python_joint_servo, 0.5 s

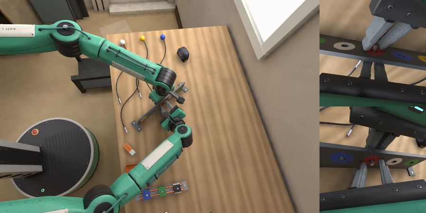R joints 67 17 -70 42 123 -67 59, 776 -48 849, -2 84 -54, 80 34 50, 28. L joints 82 -2 -90 39 84 -83 155, 761 -13 857, 0 0 -100, -91 -41 0, 8. Torso joints 610. Camera 588 -281 1655, 19 28 -94, 94 -32 10
right.servo_j([1.169, 0.292, -1.214, 0.731, 2.149, -1.176, 1.026])
right.gripper.move(0.028)
left.servo_j([1.423, -0.039, -1.566, 0.674, 1.466, -1.456, 2.707])
left.gripper.move(0.008)
torso.move(0.610)

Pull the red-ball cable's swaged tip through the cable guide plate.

right.servo_j([1.165, 0.299, -1.214, 0.746, 2.147, -1.164, 1.037])
right.gripper.move(0.002)
left.servo_j([1.423, -0.038, -1.566, 0.675, 1.466, -1.456, 2.709])
left.gripper.move(0.000)
